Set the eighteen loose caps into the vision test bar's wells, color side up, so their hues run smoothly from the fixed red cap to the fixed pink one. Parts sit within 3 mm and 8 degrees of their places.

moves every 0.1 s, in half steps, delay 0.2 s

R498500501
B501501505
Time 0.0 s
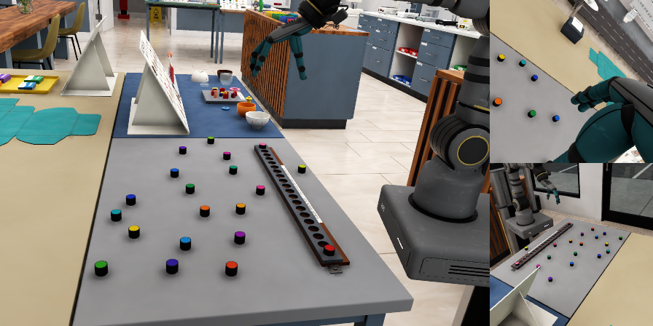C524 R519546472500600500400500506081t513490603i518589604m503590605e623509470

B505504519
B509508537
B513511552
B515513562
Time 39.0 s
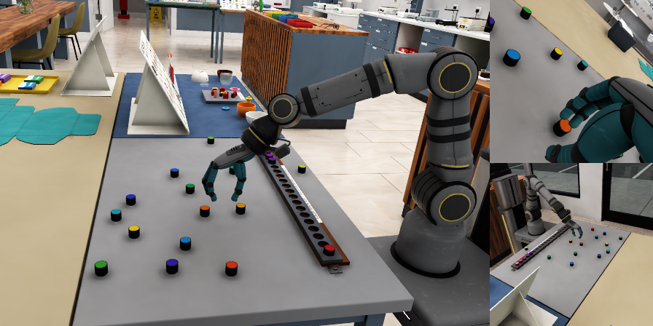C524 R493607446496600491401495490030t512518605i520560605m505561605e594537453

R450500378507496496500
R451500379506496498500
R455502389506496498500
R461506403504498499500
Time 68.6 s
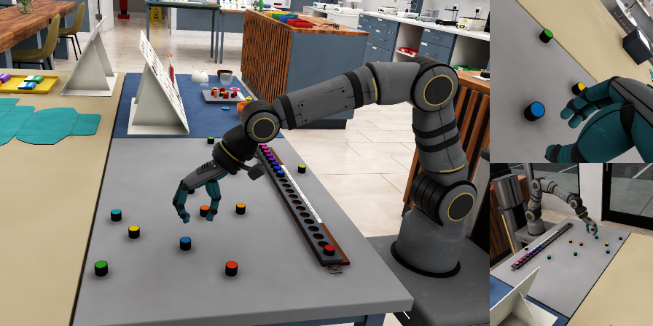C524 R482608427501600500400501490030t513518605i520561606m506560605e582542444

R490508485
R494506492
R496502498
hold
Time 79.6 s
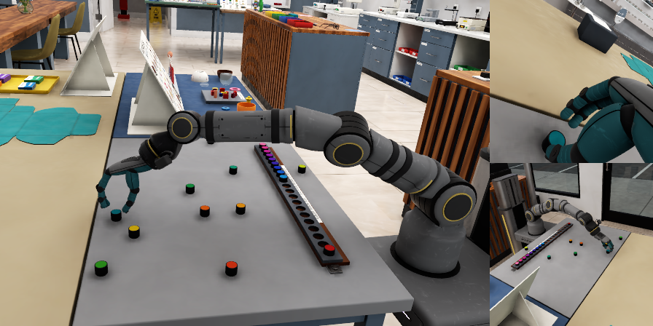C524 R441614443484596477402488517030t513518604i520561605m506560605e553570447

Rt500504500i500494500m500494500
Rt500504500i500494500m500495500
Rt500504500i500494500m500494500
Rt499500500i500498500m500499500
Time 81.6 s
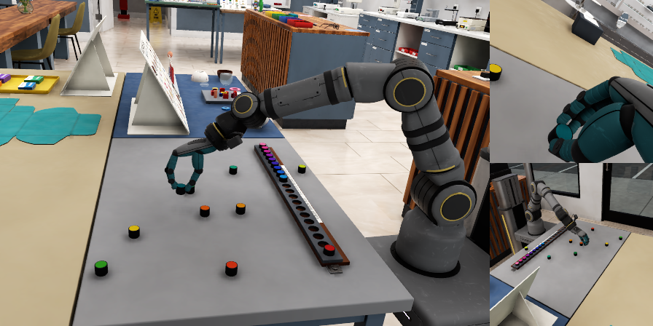C524 R478607461485596475401487511014t513524604i520551605m505551605e585540455

R626500567499494498500
R626500567499494498500
R625500565500492497500
R622502565500492497500
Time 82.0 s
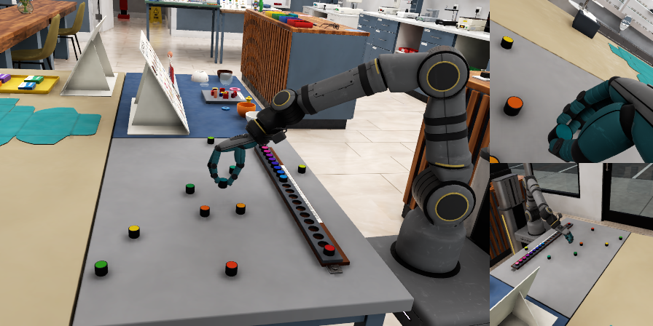C524 R500607472485596475401487507014t513524604i520551605m505551605e601535458

R614502562
R600504555499494498500
R580506543
R561508535
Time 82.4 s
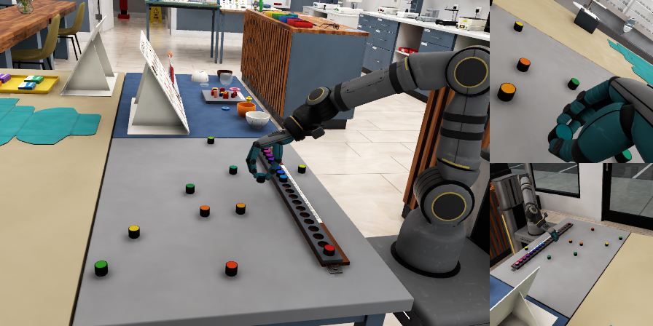C524 R521607482486596475401487504014t513524604i520551605m505551605e614535457

R540508524502498499500
R525506518
R513504510
R507504505
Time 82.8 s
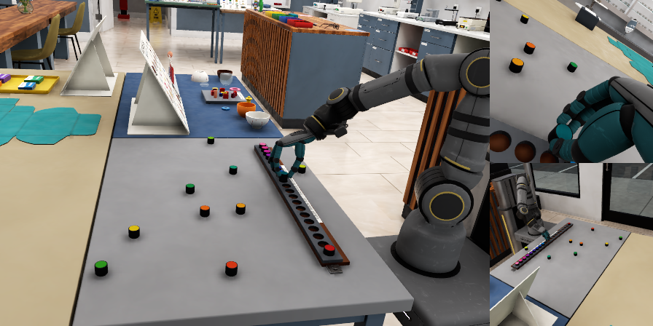C524 R531608488487596474401487502014t513524604i520551605m505551605e618535457

R503502503
R501502502499500498500
R498500501
hold
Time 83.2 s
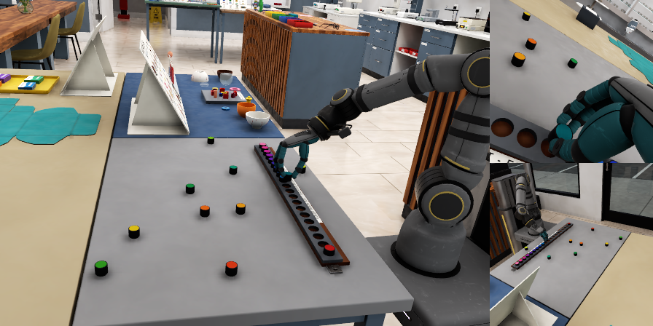C524 R533609489487596474401487501014t513524604i520551605m505551605e618535457

hold
hold
R500510500
R500518500
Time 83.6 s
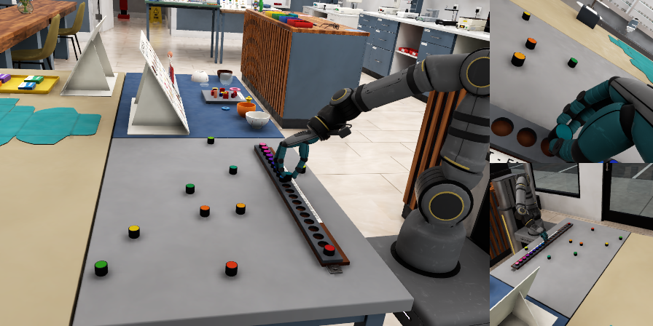C524 R533609489488596474401488501014t513524604i520551605m505551605e618535457

R500524500
R497524500t500508498i499496499m500496498
R499520498t500503500i500499500m500499500
R499514498t500499500i500501500m500501500
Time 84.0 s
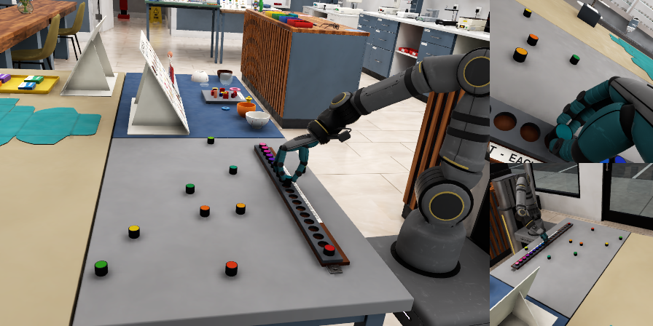C524 R533612489488596474401488501014t513524604i520551605m505551605e616535457

Rt500499500i500501500m500501500
R498504501t500498500i500502500m500502500
Rt500497500i500502500m500502500
Rt500493500i500507500m500507500
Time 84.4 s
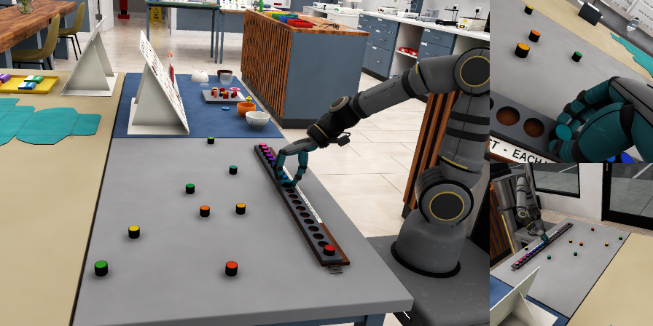C524 R533614489488596474401488501018t513523604i520553606m505553606e615535458

R499502498t499492500
Rt499491500
Rt498490501
R500494500
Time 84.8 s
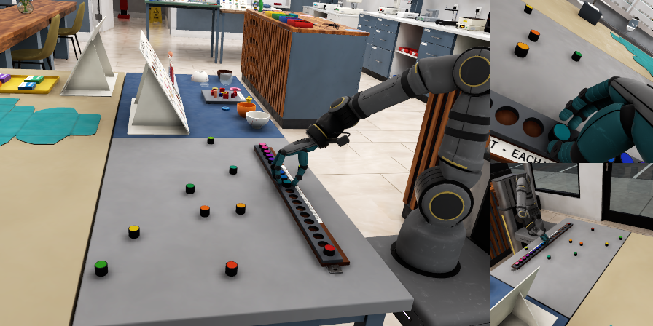C524 R533614489488596474401488501028t513520604i520560606m506560606e615535458

R498482501t500501500
R489470506503500500500t500504500
R478468511506502498500t500505500
R455470521509504495500t500503500
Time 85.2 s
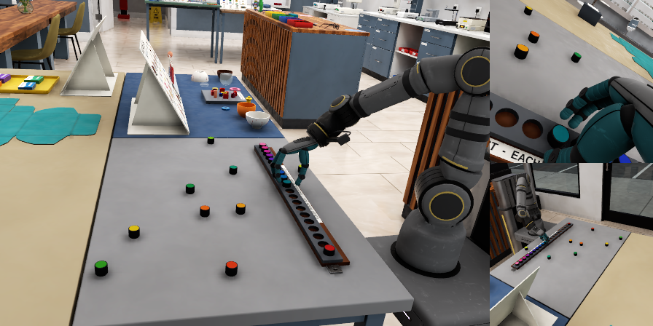C524 R533612489488596474401488501033t513515605i520560606m506560606e616535457

R433478535514506491500
R410488549518508490500
R394494557524508488500
R392500558525510490500
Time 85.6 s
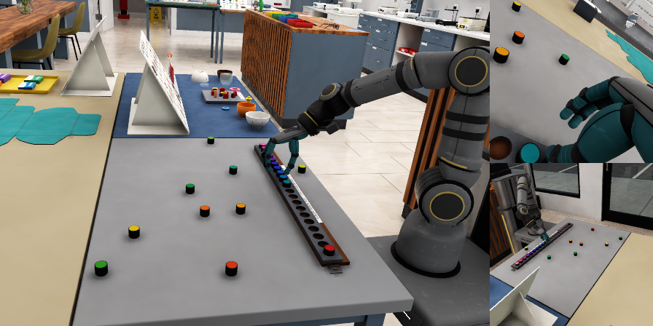C524 R521607496492598483400493504030t513518605i520560606m506560606e608535459

R399504553524510491500
R416508543518508493500
R434512534513506494500
R455514524510504497500
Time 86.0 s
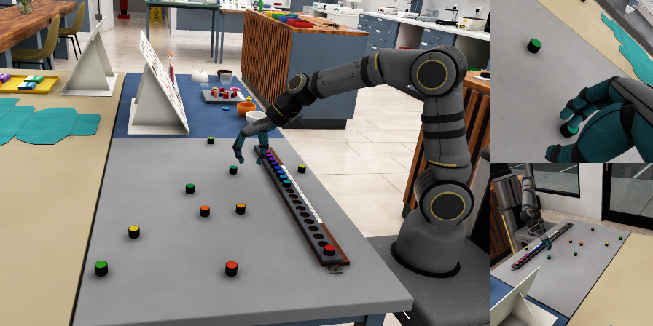C524 R506608505498600495400498508030t513518605i520560606m506560606e592538462

R470512517509504498500
R483510511
R489506506
hold
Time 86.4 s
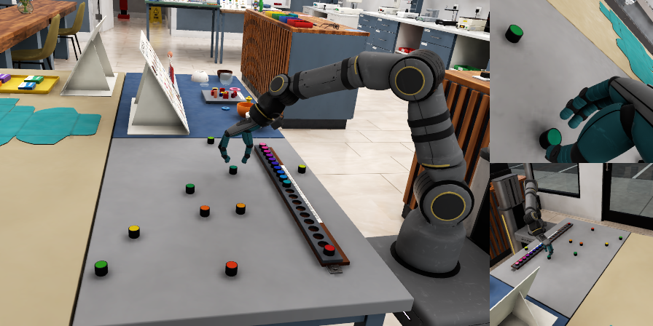C524 R500610508500600500401500510030t513518605i520560606m506560606e585540463

hold
R500500500
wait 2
R498510501
R498520501
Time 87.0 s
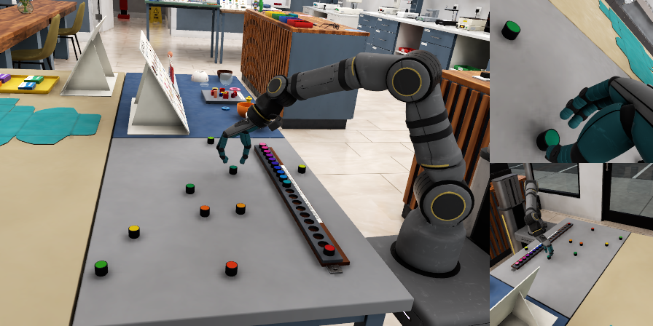C524 R499611509500600500401500510030t513518605i520560606m506560606e585540463

R500528503
R498526501t500503500i500496500m500496500
R500520500t500505500i500494500m500494500
R499514498t500505500i500494500m500494500
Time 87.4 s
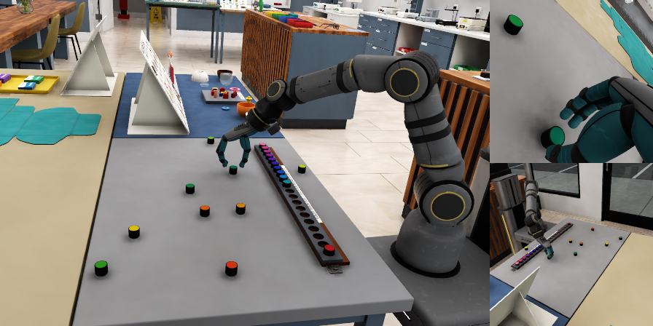C524 R499615509500600500401500510029t513518605i520560606m505560606e584541464

R500508500t500505500i500494500m500494500
Rt500505500i500494500m500494500
Rt500504500i500493500m500494500
Rt500502499i499498499m500498499
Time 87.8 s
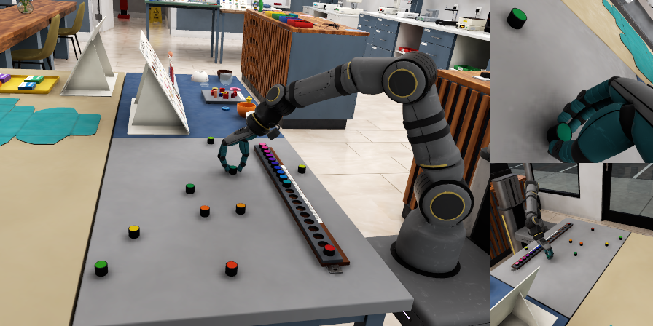C524 R499616509500600500401500510016t513523605i521552606m506552606e583541464

Rt501507498i499497499m500497498
R499498498t501512496i499496498m500496497
R499486498t501513496i499495498
R502472499i499494498m499494498
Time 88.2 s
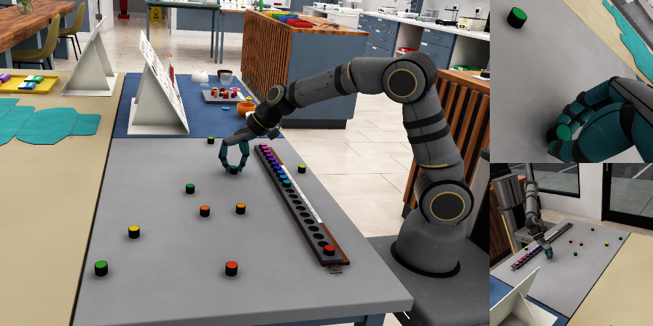C524 R499616509500600500401500510014t513524604i520551606m506551605e583541464

R509460492
R520456483500498500500t501511497i499493498
R537460469
R555470457502496499500
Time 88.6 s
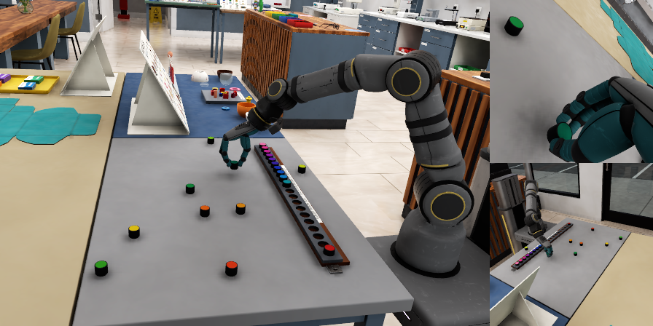C524 R501611508499600500401499510014t513525604i521551606m505551606e586540463

R573482444500494497500
R584492435499492498500
R590498430499492498500
R590500427499492498500
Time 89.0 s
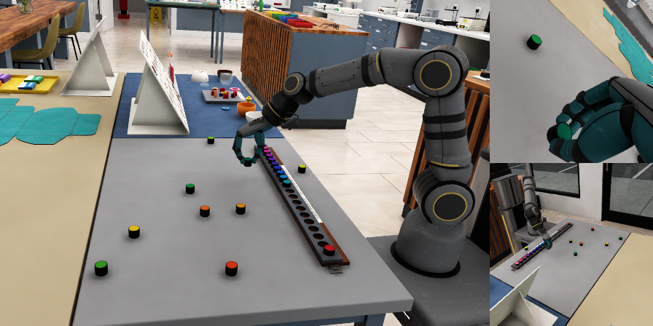C524 R512607499500600500400500507014t513525604i521551606m505551606e600535459

R583502434500492497500
R574504441
R558506454500496500500
R544508466500496500500
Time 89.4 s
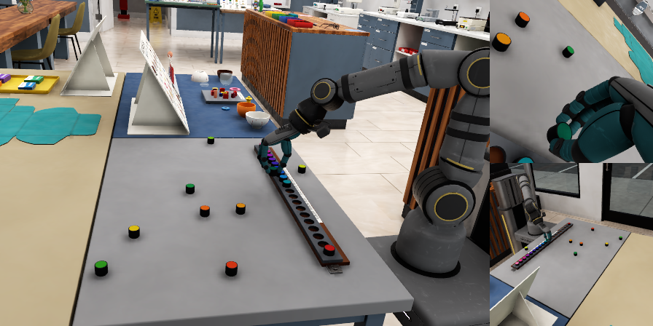C524 R527607487500600500400500503014t513525604i521551606m505551606e619535457

R529508476
R517508483
R509506490
R505504496
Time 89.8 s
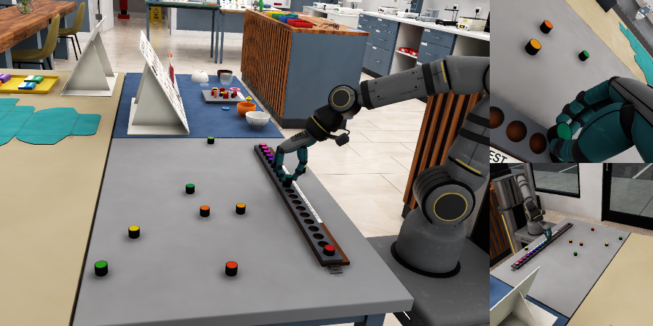C524 R533608482500600501400500501014t513525604i521551606m505551606e627537455

R502502499499500498500
hold
hold
hold
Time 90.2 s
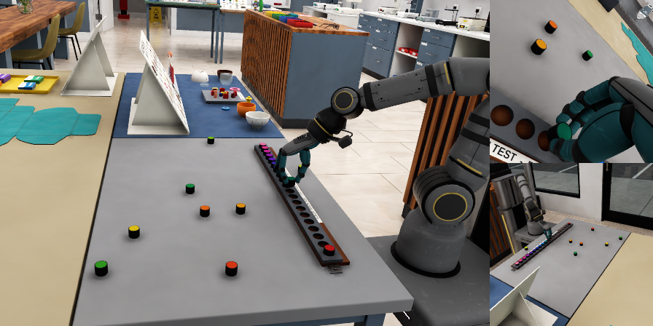C524 R534609481500600500400500501014t513525604i521551606m505551606e628537455

R498508501
R498518501
R498526501
R498526501t501508498i498494498m500496498
R498522501t500503499i499498499m500499499
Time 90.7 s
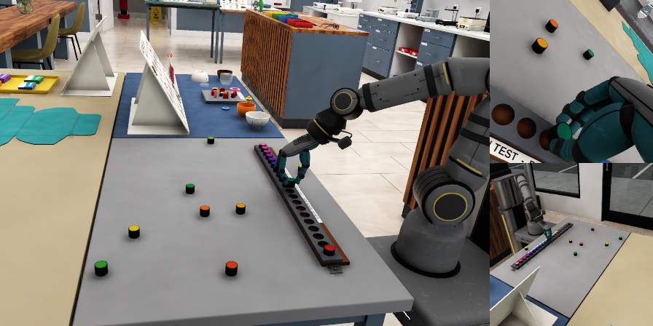C524 R534611481500600500400500501014t513525604i521551606m505551606e627536455

R498514501t500499500i500501500m500501500
R498508501t500499500i501502500
Rt500499500i500502500m500502500
Rt500498500i500503500m500503500
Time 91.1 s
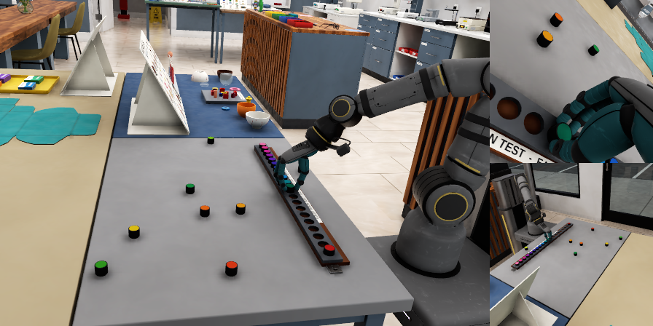C524 R534614482500600500400500501016t513523604i521552606m505552606e626536456

Rt500494500i500508500m500508500
Rt500494500i500510500m500510500
Rt500497500i499510500m500510500
Ri499504500
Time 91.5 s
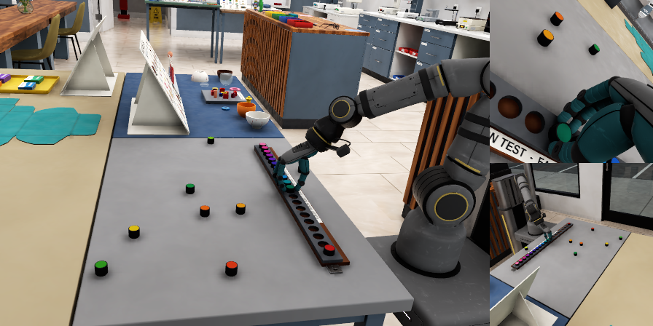C524 R534614482500600500400500501025t512519604i521557605m505557605e626536456

R497490500i500499500m501504500
R497478500i500497500
R487468500m500498500
R475466498m500496500
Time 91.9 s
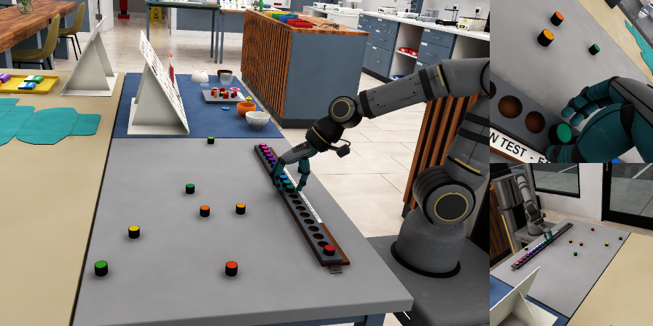C524 R534614482500600500400500501033t512518604i520562605m505565605e626536456

R449472495
R425478495
R403488492500498500500
R386494491
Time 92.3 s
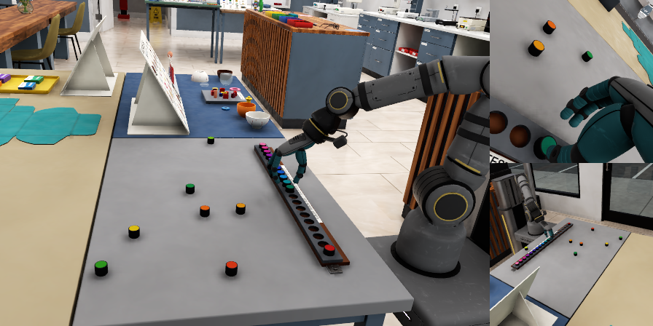C524 R529608481501600500400501501031t512518604i520561605m506561605e621535456

R377498490
R372500490
R372500490
R372502490
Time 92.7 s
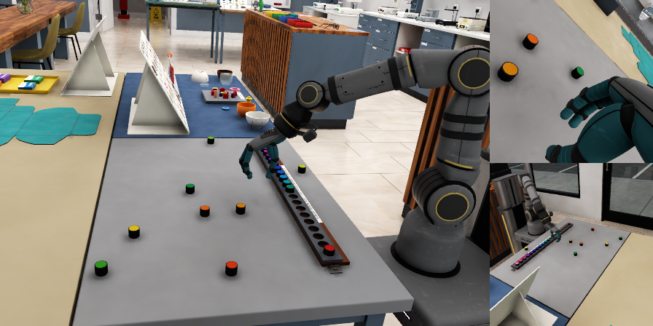C524 R509607480501600500400501500031t512518604i520561605m506561605e602535457

R380504490500500503500
R393506490
R414508494
R432512494
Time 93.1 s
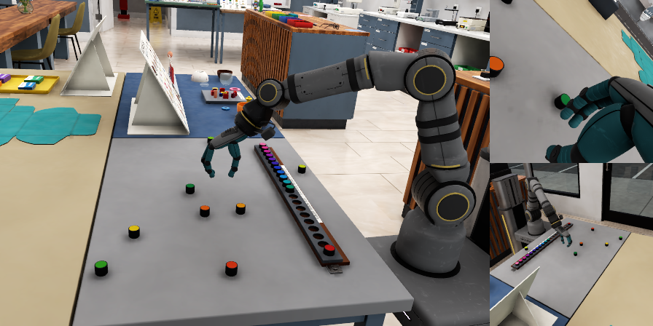C524 R488607479501600500400501500031t512518604i520561605m506561605e583541457

R452512498
R467512498
R482508500
R492506499
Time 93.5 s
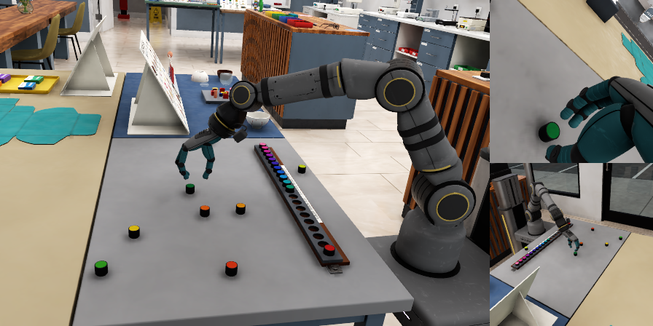C524 R476609478501600500400501500031t512518604i520561605m506561605e575545458

hold
R498502501
hold
hold
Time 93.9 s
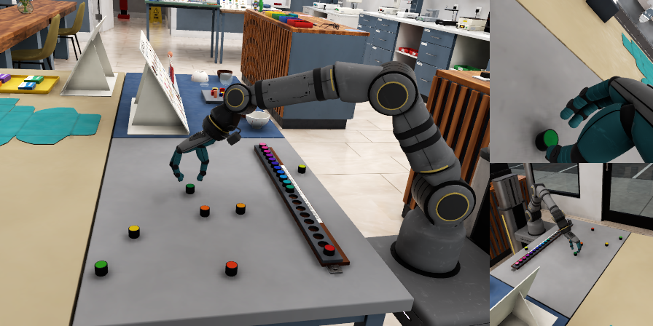C524 R475610478500600500400500500031t512518604i520561605m506561605e574546458

R500498500500498500500
hold
hold
R500510500
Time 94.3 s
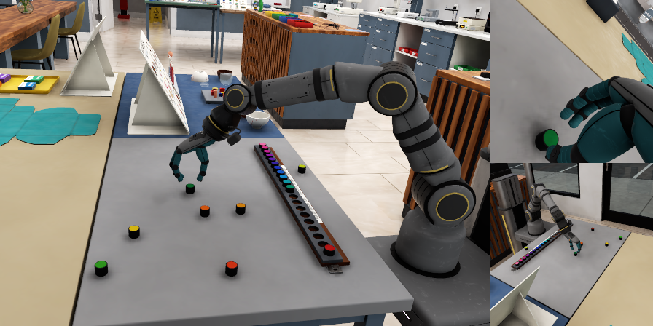C524 R475610478500600500400500499031t512518604i520561605m506561605e574546458

R500520500
R500528500
R500528500t500502500i500497500m500497500
R500522500t500504500i500495500m500495500
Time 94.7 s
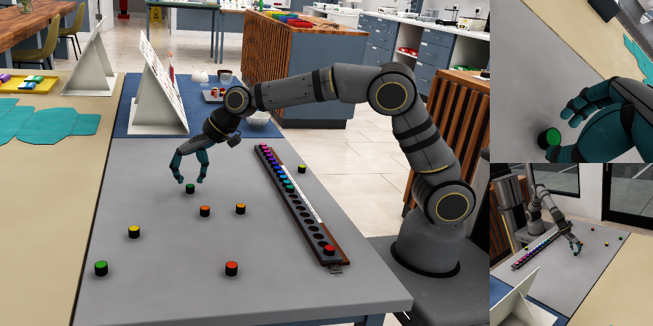C524 R475613478500600500400500499031t512518604i520561605m506561605e573547458

R498516501t500504500i500495500m500495500
Rt500504500i500495500m500495500
Rt500504500i500495500m500495500
R500500500t500504500i500494500m500495500
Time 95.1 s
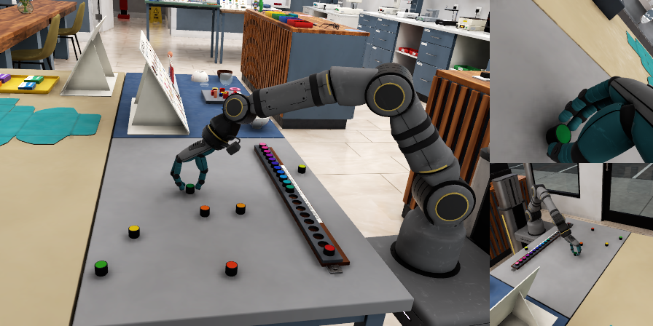C524 R475616478500600500400500499021t513521604i520555605m506555605e572547458

Rt500504500i500494500m500495500
Rt500501500i500499500m500499500
R500498500t501506499i499498499m500498499
R500486500t501510497i499497498m499497498
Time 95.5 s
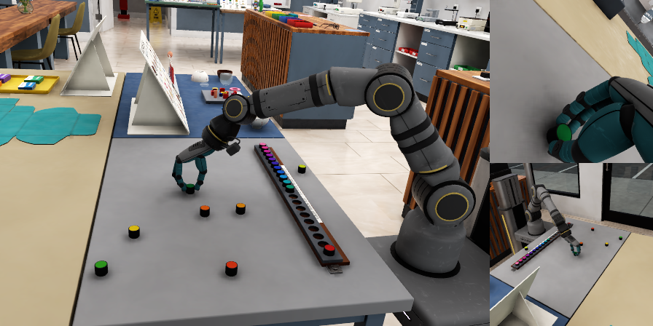C524 R475616478500600500400500499016t512522605i520551606m506551606e572547458

R503472500t501512497i499495498m499496498
R516458500
R528454500t501511497i499493498m500494498
R556460498
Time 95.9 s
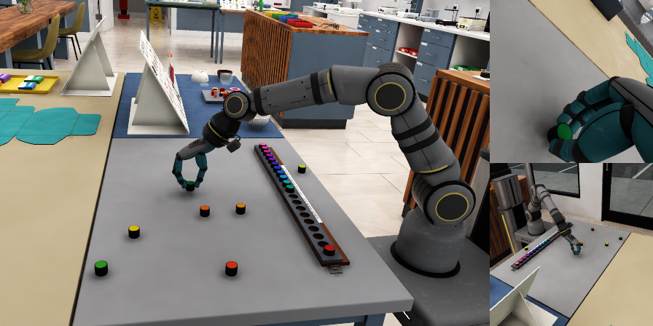C524 R475613478500600500400500499014t513525604i520552605m505552605e574546458

R578470497
R603482495
R618492495
R628498495
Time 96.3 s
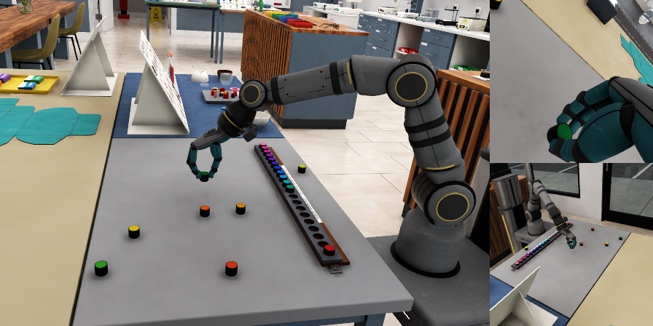C524 R487607477500600500400500499014t513524604i520551605m505551605e586540457

R631500495500498500500
R631500495
R630500496
R620502497500498497500
